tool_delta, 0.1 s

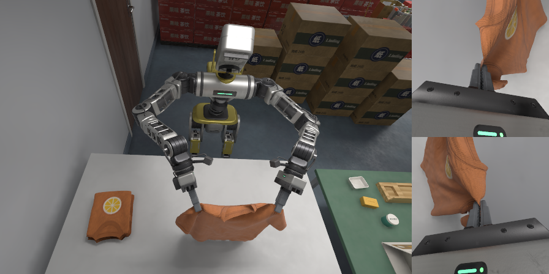R 39 676 244, 38 58 -72, 1 -78 -63, 4. L 308 677 250, -36 59 -73, -1 77 63, 3. Base. Camera 1892, 8 78 62, 100 -10 0

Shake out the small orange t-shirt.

R498502505498500499501 L498498504502500500502 B500500500
